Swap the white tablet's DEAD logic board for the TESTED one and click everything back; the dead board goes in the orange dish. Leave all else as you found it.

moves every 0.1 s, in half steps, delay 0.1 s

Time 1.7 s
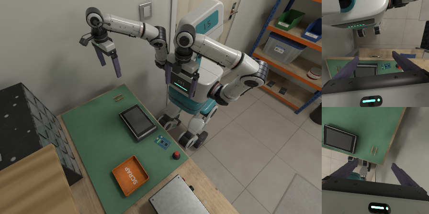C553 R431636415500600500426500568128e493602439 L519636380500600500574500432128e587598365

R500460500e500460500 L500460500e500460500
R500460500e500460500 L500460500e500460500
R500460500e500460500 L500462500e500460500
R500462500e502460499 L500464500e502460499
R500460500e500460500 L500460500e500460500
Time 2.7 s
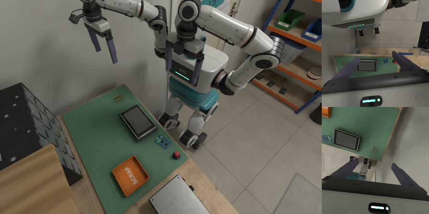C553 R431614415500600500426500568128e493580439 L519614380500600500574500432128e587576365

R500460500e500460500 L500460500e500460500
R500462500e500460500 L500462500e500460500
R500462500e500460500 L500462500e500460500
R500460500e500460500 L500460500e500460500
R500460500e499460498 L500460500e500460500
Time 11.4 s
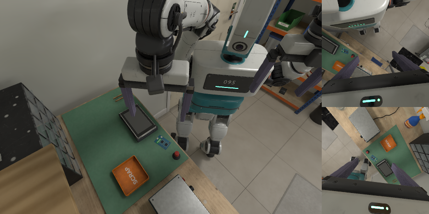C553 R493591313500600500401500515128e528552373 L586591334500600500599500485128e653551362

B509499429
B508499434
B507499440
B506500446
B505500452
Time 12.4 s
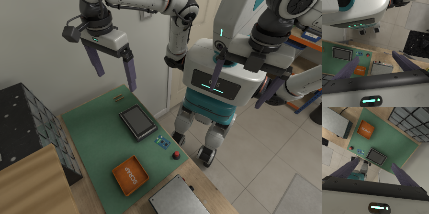C553 R460591346500600500414500552128e515552389 L554591329500600500586500448128e625551329

R501500497
hold
hold
hold
hold
R465500516503504503460e487508485 L494500487513486500500
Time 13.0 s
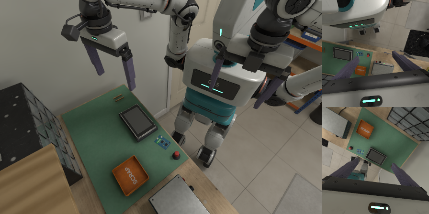C553 R460591347500600500415500552128e515552390 L554591330500600500585500448128e624551328

R429502532504508507460e473518469 L488500470526472502500
R416506539506508506460e464520468 L477502449530468501500
R418506544509508508500e458516480 L471500432530468501500
R407508563515512512500e449512492 L468502422528468501500
R397514577521514512460e440514497 L468510416528468501500
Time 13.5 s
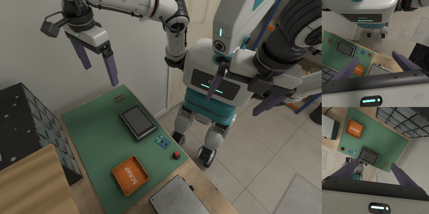C553 R443592355495600505418493557113e507555384 L549591319497598521595510469128e619555320

R400518584525514511466e438518498 L466526417528468501500
R410520589528514509500e442520496 L466544425528468503500
R421518598534514508500 L474562441528468503500
R430516606538514506500 L482578458528468501500
R442514610544516504500 L486590477528468501500
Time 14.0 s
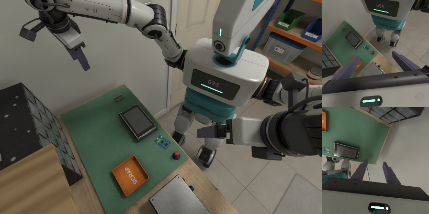C553 R417596379489595530428471563057e490561383 L541600298485588544599515503128e611567306

R453508613549516501500e455536486 L490594491528468501500e551540464
R470496613554516497500e459538484 L494592500528468503500e556548464
R486486610558518495500e466542480 L495588504528468503500e557558462
R504474594559520493500e475542475 L494576502528468501500
R520462578556520492500e482540472 L494562502528468501500
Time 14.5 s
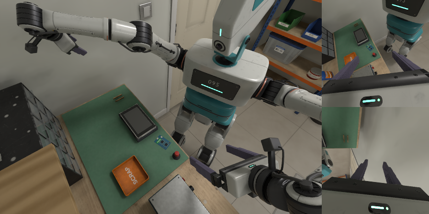C553 R406597410498570571437444553057e478571379 L538626296467573560592511537128e624581295

R534450563556522490500e490538472 L494546502528470501500
R549438547556524490500e498536469 L496532501528472501500e543552483
R570426525556528492500e509536463 L496516501517482501500e532540489
R588420504556532492500e518536460
R598424484551532494500e524544452
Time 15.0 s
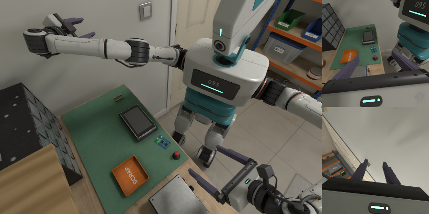C553 R418582425521523595441426532057e476581371 L537637296450557565579499561128e635593290

R602432466543532496500e524564446 L500500500
R608442451534532501500e523578448
R610454444529532505500e521582455
R614468438523532507500e519586462
R617480433518530509500e515588470
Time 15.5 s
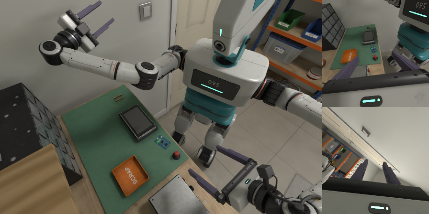C553 R447564416550487586447417518057e484598357 L537637296450558565579500561128e635593290

R614494432513528513500e512590479
R609504434511528513500e499586490
R606514437507528515500e493582498 Le500500500
R606524437504526518500e487580506
R606538433501528521500e480578515
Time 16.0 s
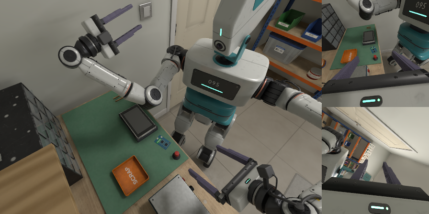C553 R478563398572485568462409520057e486622352 L537637296450558565579500561128e635593290

R605550431498528524500e470570523
R596558434494526525500e456564534
R588564435492526526500e443556544
R579574433489526529500e434544554
R572584432486524532500e434528556
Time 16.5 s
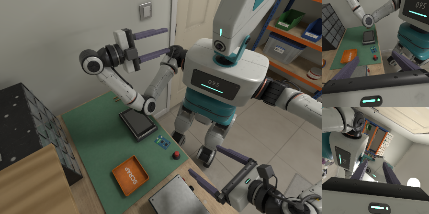C553 R506576380587505548489405529057e478640359 L537637296450558565579500561128e635593290

R561592429484524535500e438514555
R548598429482522535500e445504550
R534606425482520540500e447492549
R522612421480520542500e445478550
R510610423479516545500e446462548
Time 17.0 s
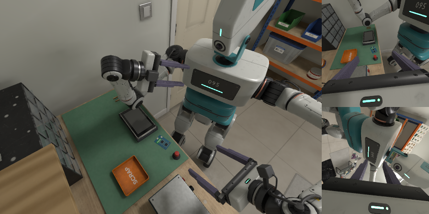C553 R521599362588536529523411540057e462644372 L537637296450558565579500561128e635593290

R498606425479514545500e455454541
R490606421480512547500e464442531
R485608418481508551500e472430522
R480606420484504552500e485424507
R479602425486500551500e496426495
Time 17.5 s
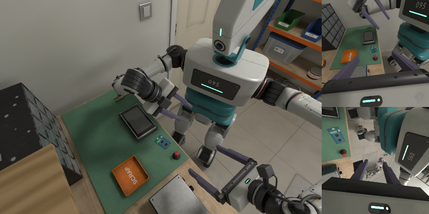C553 R522633339562578509564442550057e452631381 L537637296450558565579500561128e635593290

R481604430486496553500e516444473
R482602434489494554500e532454458
R489586447493494549500e536464456
R494568462494494540500e535478461
R493552473494494532500e530492469
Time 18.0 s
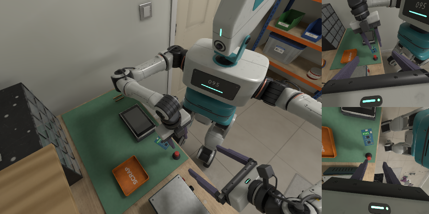C553 R518661321518598503580484558057e457617373 L537637296450558565579500561128e635593290

R491536480495494523500
R494518489498498513500
R499506496
hold
hold
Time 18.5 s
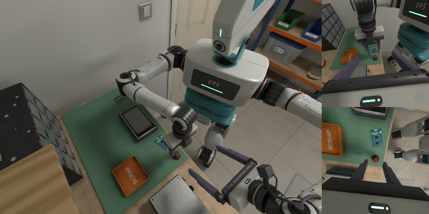C553 R516670317500600500579500561057e463616367 L537637296450558565579500561128e635593290

hold
R501520502
R501542502
R500554500
R500556500
R500546500
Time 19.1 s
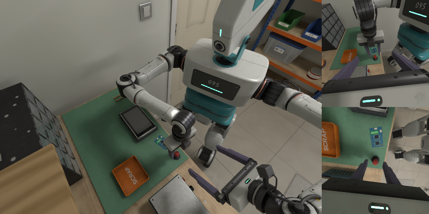C553 R516677317500600500579500561057e462620368 L537637296450558565579500561128e635593290

R500530500
R500514500
hold
hold
R500500500500500500460
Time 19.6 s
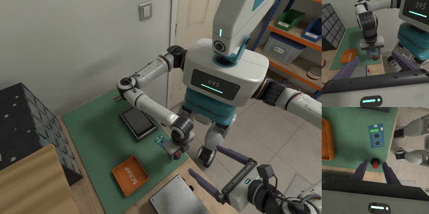C553 R516685317500600500579500561057e462623368 L537637296450558565579500561128e635593290

R500500500500500500460
R500500500500500500460
hold
R500500500500500500460
hold
hold
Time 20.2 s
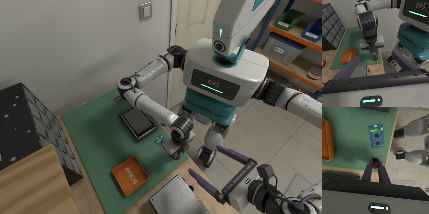C553 R516685317500600500579500561020e462623368 L537637296450558565579500561128e635593290

hold
hold
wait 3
L498502501
L487506511
R500496500 L474514523
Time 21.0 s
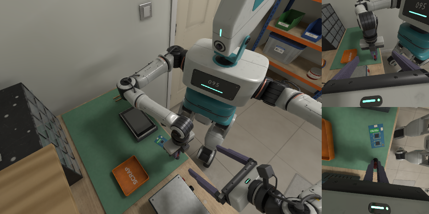C553 R516685317500600500579500561012e462623368 L537637296450558565579500561128e635593290

R496480501 L458524537
R490462508 L446530546e469498496
R470454525 L436534555e460498494
R447454543 L429536560e452500495
R429464558 L428538562e446504495
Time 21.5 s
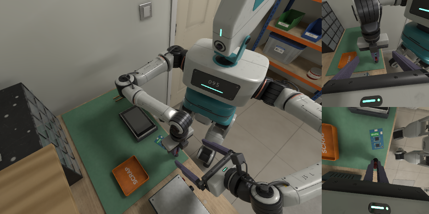C553 R513678319500600500579500561012e459620371 L524644307451558565579500561128e627593289

R419476565 L428538562501498502500e442508496
R415486568 L429538560e439508499
R415492568 L429538560
R415498568 L427538560
R413500569 L428538562
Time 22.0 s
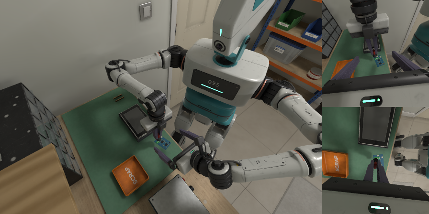C553 R494671335500600499579500561012e444618394 L506654322450557565579500561128e610595288

R413500569 L432540561
R415500568 L432540561
R415500568500498500500 L434544562e425518523
R415500568 L437546563e427520527
R420500565 L442546560
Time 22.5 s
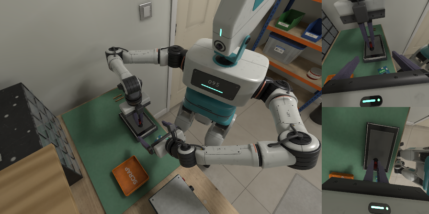C553 R468671356500600499579500562012e438620424 L485666341450557565579500561128e589601292

R427500558 L447544556
R436500549 L457540548
R450500540 L465534541
R468504525 L474526530
R484508514 L484520520
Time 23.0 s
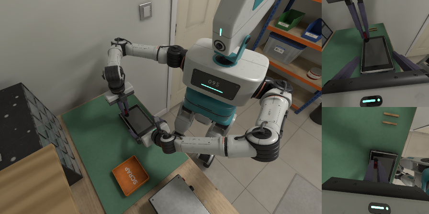C553 R449671371501600499579500562012e441621444 L471678356450557565579500561128e573610299

R493506504 L492512509
R498502501
hold
L500498500500500500460
L500498500500500500460
L500500500500500500460
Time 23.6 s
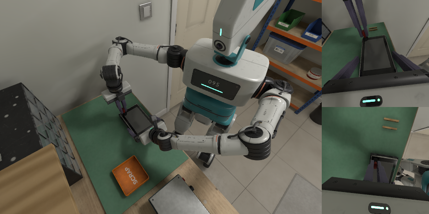C553 R446673373500600500579500562012e442621446 L469680359450557565579500561128e570612301

L500500500
R500500500 L500500500500500500460
L499500498500500500490
L499500498500500500490
L499500498500500500490
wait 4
L499502498
L499510498
L499520498
L499522498
